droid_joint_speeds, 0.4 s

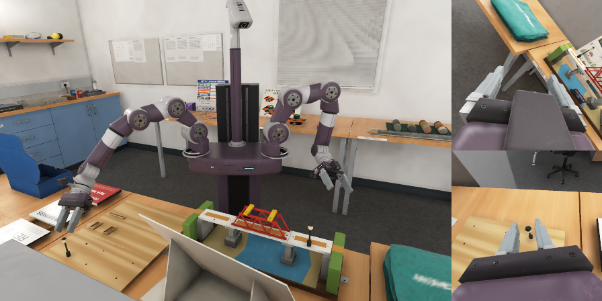R joints 47 38 49 50 -89 -37 -124, 562 -533 103, 82 0 -57, 0 -100 0, 34. L joints 100 21 49 119 -82 -67 13, 221 443 108, 89 22 -41, 38 -86 35, 94. Torso joints 653. Base. Camera 1255 122 651, -93 -13 -35, -13 99 -3

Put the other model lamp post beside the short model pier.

[-0.05, 0.31, -0.06, -0.22, 0.08, 0.04, -0.05, 0.64, 0.00, 0.00, 0.00, 0.00, 0.00, 0.00, 0.00, 0.00, 0.000, 0.000, 0.000, 0.000]
